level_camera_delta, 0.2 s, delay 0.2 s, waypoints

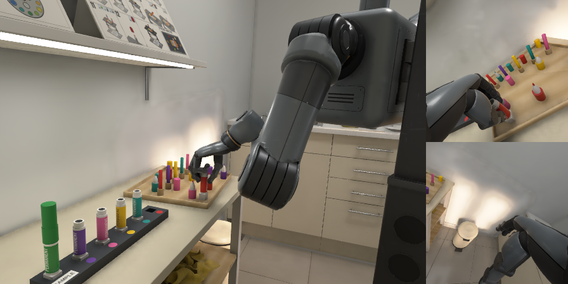R 446 76 1306, 0 100 0, -70 0 71, 96, tips 17 -13 122, 29 106 123, 6 107 125, -18 107 121. L -15 282 901, -13 99 5, 97 14 -19, 17, tips 17 -29 123, 25 -61 125, 6 -63 124, -13 -40 67. Base. Camera 358, 1 18 98, 100 -4 0

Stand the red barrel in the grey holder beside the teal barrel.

R500500500499499500500 L500496501499499499497t500500500i500500500m500504500r500500499 B500500500
